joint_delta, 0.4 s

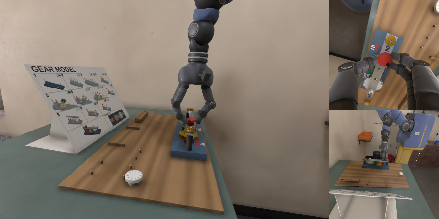R joints -8 125 -13 132 -51 12 125, 467 -553 124, 1 0 -100, 99 17 1, 27, tips 0 -25 175, 15 26 177, -15 24 177. Torso joints 603. Base. Camera 543 -32 272, 3 -97 -24, -100 -4 6

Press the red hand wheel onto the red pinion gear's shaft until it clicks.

R506504500503496506501485t500537482i500470489m500471488 B500500500
